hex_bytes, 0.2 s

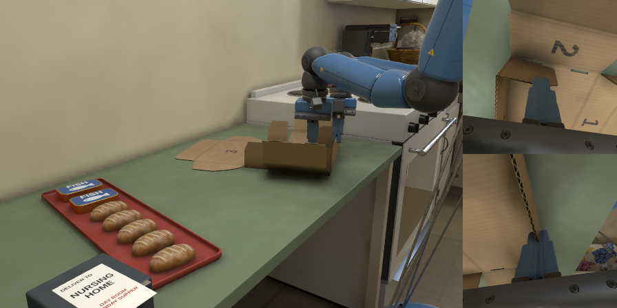R 314 323 1173, -9 96 -25, 94 0 -34, 3. L 217 305 1064, 0 100 4, -95 -1 31, 0. Base. Camera 1172, -1 30 95, 100 2 0

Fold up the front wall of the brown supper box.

800800800800800800FFE800800800800800800FFF800800800
